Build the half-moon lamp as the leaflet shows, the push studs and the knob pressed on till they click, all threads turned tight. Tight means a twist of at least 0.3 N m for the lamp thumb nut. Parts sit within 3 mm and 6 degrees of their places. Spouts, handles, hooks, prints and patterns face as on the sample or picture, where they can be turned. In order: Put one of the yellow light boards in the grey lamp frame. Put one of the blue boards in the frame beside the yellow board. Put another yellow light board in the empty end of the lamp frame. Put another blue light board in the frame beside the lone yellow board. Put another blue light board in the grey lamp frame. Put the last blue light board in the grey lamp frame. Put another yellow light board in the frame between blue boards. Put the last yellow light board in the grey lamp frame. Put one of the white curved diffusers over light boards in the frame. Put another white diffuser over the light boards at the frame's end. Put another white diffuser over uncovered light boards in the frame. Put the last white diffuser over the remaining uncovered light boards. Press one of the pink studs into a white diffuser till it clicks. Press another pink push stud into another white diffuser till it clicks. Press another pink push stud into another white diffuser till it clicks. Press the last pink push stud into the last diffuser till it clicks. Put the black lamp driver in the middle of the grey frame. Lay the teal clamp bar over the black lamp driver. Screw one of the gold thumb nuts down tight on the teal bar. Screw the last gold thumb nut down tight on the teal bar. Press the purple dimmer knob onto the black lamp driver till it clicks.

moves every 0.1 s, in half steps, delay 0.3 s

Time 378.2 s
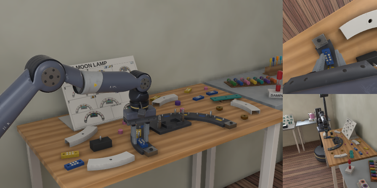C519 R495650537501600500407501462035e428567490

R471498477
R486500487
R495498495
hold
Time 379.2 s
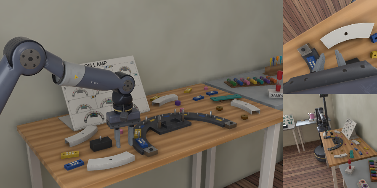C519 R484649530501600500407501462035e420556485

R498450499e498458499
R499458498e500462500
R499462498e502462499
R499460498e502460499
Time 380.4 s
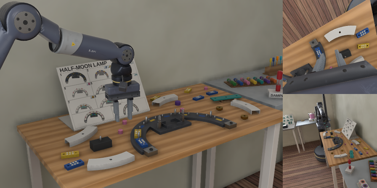C519 R484622530501600500407501462035e420530485

R498474499e504466501
Re502482501
hold
R499498498
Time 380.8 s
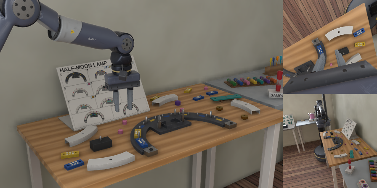C519 R484613530501600500407501462035e420521485

hold
hold
hold
B500498504
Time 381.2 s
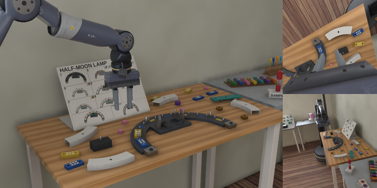C519 R484613530501600500407501462035e420521485

B499494511
B498488520
B497483529
B496479538
B496475545
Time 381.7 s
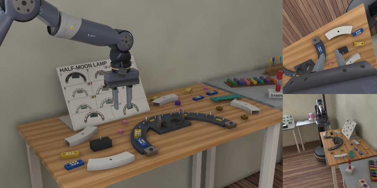C519 R483613531501600500408501460035e420521485

B496471551
B496467559
B495464564
B495461570
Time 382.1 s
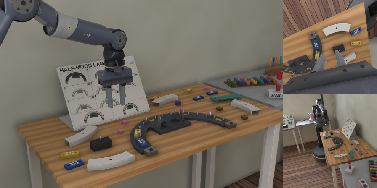C519 R476613537501600500414501449035e419521483

B495459573
B495457576
B494455579
B494455581
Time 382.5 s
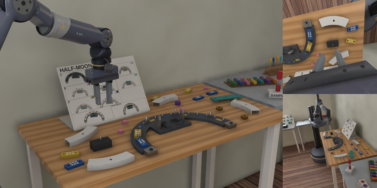C519 R462613545501600500426501433035e417521481

B495455581
B495454581
B495456577
B495458575
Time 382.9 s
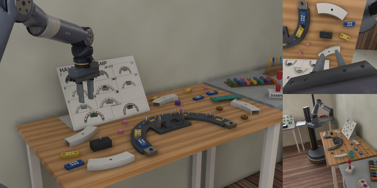C519 R444613551501600501444501417035e416521477

B495460572
B495461569
B495465563
B496468557
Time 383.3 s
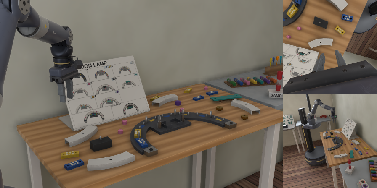C519 R426613552500600501466501406035e416521474

B496471551
B496475543
B497481535
B498486527
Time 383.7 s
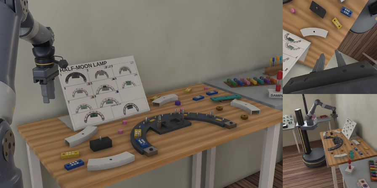C519 R412613550500600501484501401035e417521472

B498490519
B499494510
hold
hold
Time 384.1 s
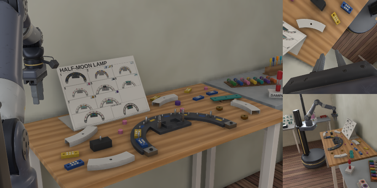C519 R404613548500600501494501400035e417521471

hold
hold
hold
B500498500
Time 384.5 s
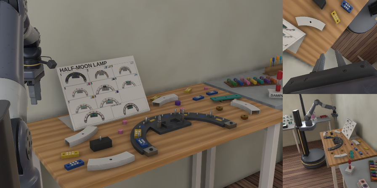C519 R404613547500600501495501400035e417521471

B501497501
B501496501
B501496501
B501495501
B502494501
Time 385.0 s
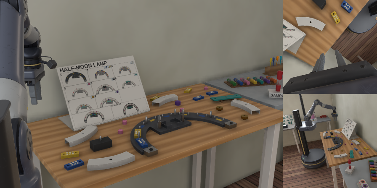C519 R404613548500600501495501400035e418521471

B502493502
B502493502
B502492502
B503492502
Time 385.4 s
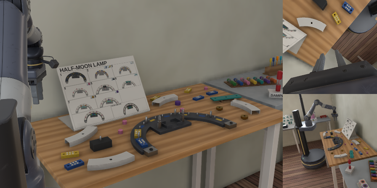C519 R406613549500600501495501400035e420521472

B503491502
B503491502
B502490503
B502490503
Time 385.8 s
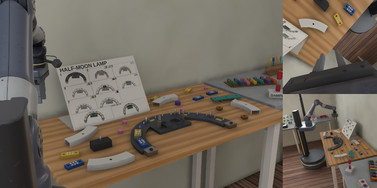C519 R408613550500600501496501400035e423521474

B503490503
B503490502
B503490502
B503490503
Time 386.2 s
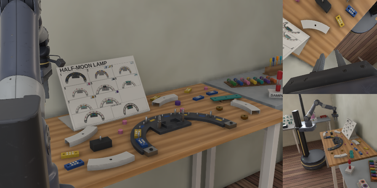C519 R411613552500600501497501400035e426521476

B503490503
B503490503
B503490502
B503491502
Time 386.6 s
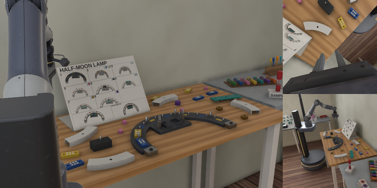C519 R414613554500600501498501400035e430521478

B502491502
B502492502
B502492502
B502493502
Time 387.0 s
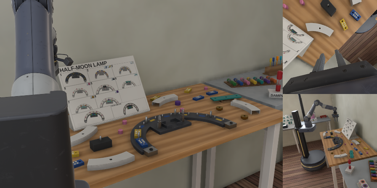C519 R417613556500600501498501400035e433521480

B502493502
B502494502
B502495501
B501496501
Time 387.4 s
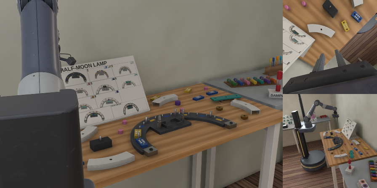C519 R419613557500600501499501400035e436521481

B501497501
hold
B500499500
hold
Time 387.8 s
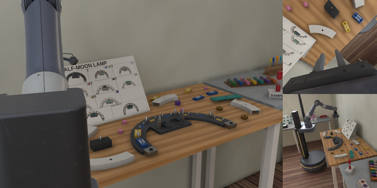C519 R420613558500600501499501400035e437521482

hold
hold
hold
hold
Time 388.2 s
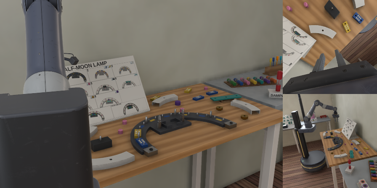C519 R420613558500600501499501400035e437521482

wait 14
B498493500
B494481500
B490466500
B488455500
B486448500
B485446500
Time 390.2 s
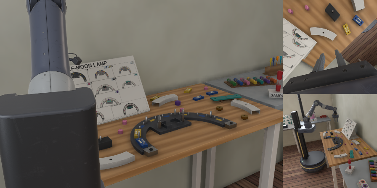C519 R428613558500600501499501400035e446521482

B485448500
B487454500
B489463500
B493477500
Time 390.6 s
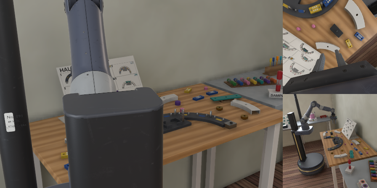C519 R453613557500600501499501400035e470521481

B497490500
B501496501
B504493502
B507486504
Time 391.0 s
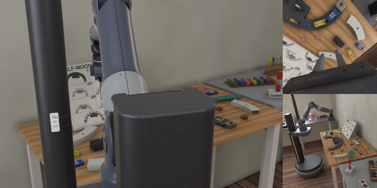C519 R465613556500600501499501400035e482521480

B510479506
B512473508
B514468510
B517463512
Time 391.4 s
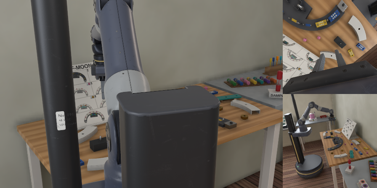C519 R467613560500600501501501400035e485521484

B520458513
B521454514
B523450516
B525447517
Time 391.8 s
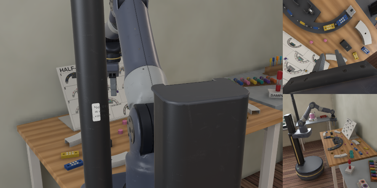C519 R476613570500600501504501400035e496521495

B527443517
B529440518
B530438519
B530436520
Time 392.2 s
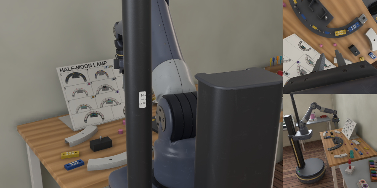C519 R487613585500600501509501400035e512521511

B530435520
B530436520
B531436520
B530436520
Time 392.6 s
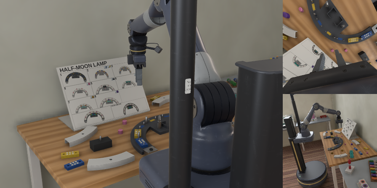C519 R501613604500600501515501401035e530521531

B530436520
B529440519
B528441518
B527443517
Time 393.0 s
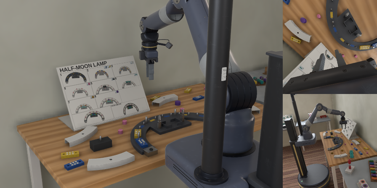C519 R513613624500600501521501402035e546521553

B524448516
B523451516
B521455514
B519459513
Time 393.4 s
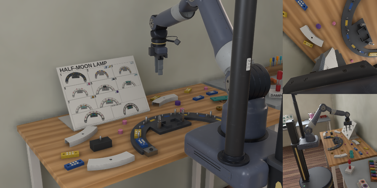C519 R523613642500600501526501404035e559521573

B516464511
B514470509
B512475508
B509481506
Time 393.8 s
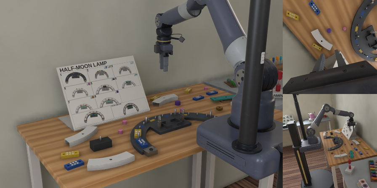C519 R529613655500600501530501405035e568521587

B506487504
B503493502
hold
hold
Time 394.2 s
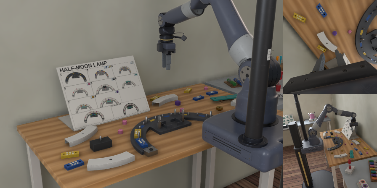C519 R532613662500600501532501405035e573521595

hold
hold
R511504509500496500508
R521510523500490500500
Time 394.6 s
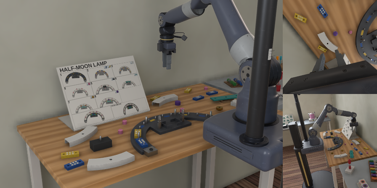C519 R532613662500600501532501405035e573521595

R536520540500480500500
R548526553500472500500
R555530564500466500500
R556534570500464500500
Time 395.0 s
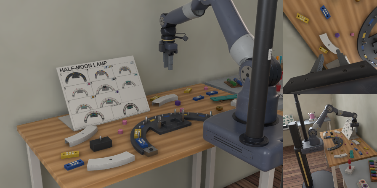C519 R536615667500600501540501408043e574523599

R558534569500464500500
R558534567500466500500
R558536567500466500500
R556542568500464500500
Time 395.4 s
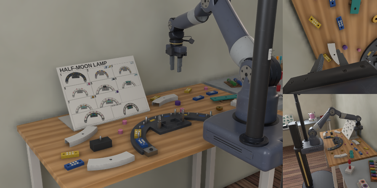C519 R548623682500600500563500422043e578533610

R552550562502464499500
R548558553502464499500
R537568544500466500500
R525570530500470500500
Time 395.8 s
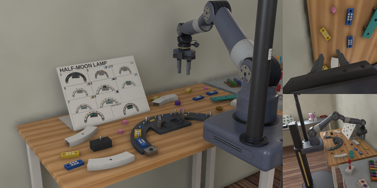C519 R559633697500600500581500442043e583547620

R514556515502478499500
R507536504502486499500
R502516501
R500506500500498500500
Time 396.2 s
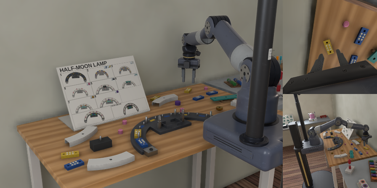C519 R565647704500600500592500461043e585561627

R499498498
hold
hold
hold
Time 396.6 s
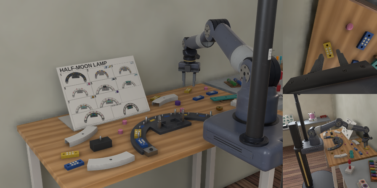C519 R566650705500600500593500464043e585563628

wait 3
R500504500500502500500
R501512502500504500500
R502524501502506499500
R502532499502506501500
R501528498
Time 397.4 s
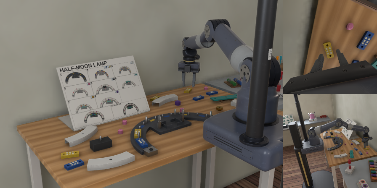C519 R565651705500600500593500463043e585564628

R502518499500502500500
R499510498
R499502498
hold
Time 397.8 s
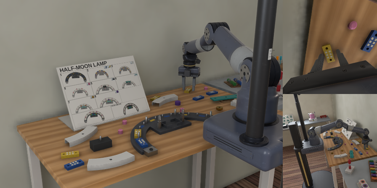C519 R566657705500600500592501460043e585567629

R502498499500500500479
hold
hold
hold
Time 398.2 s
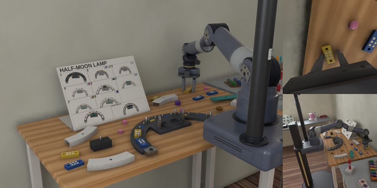C519 R566657705500600500592500460037e585568629

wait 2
R501480498500500500497
R501460496500506500497
R503434481500522500497
R505420459500538500497
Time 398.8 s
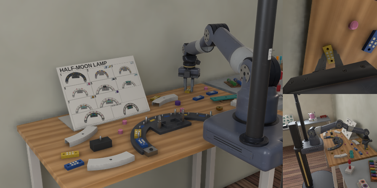C519 R566657705500600500592500460025e585567629

R511430426502548499500
R516454400500554500500
R520472383500556500500
R520488376500558500500
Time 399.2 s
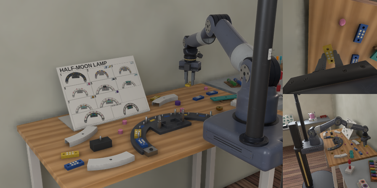C519 R567643699500600501582500442025e586548622

R520498374498558501500
R519500372498560501500
R520498374498558501500
R520498374498560501500
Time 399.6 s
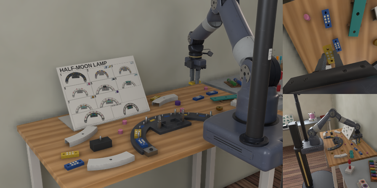C519 R571638674500600501549501413025e588526607

R521498374498560501500
R520500376500558500500
R520500374499558498500
R519500372498560499500
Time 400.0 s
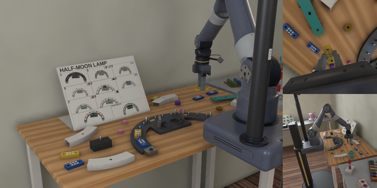C519 R575638647500600501506501400025e591513593

R520502376498560501500
R521506378498560501500
R517520389498554501500
R515536411500546500500
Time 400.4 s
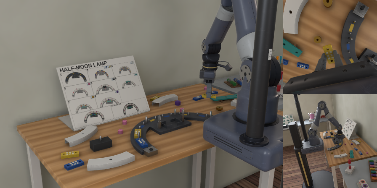C519 R579639620501600501462501407025e592505579

R509542448500530500500
R503540482498512501500
R501526498
hold
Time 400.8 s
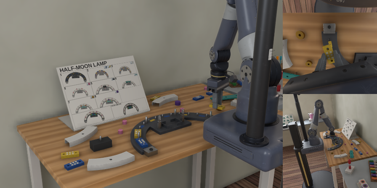C519 R583644598501600501430501428025e591505578

hold
hold
hold
R501500502
